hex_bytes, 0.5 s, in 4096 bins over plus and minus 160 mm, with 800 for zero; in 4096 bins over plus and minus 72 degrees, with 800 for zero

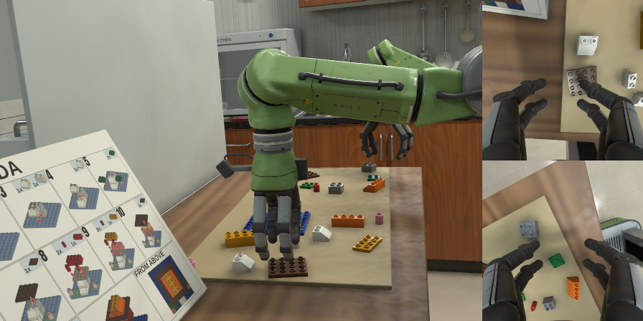R 372 292 1381, 0 100 1, 78 1 -62, 68, tips 18 -42 147, 18 42 147, -18 42 147, -18 -42 146. L 37 294 767, 0 100 0, 25 0 97, 50, tips 18 33 146, 18 -33 146, -18 -33 146, -18 33 146. Base. Camera 366, -2 20 98, 100 8 0

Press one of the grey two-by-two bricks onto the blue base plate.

8147BB8337FB80080075880080080080080080080080080080080080083782E8188037FB8009AE800800800800800800800800800800800800AF7655800
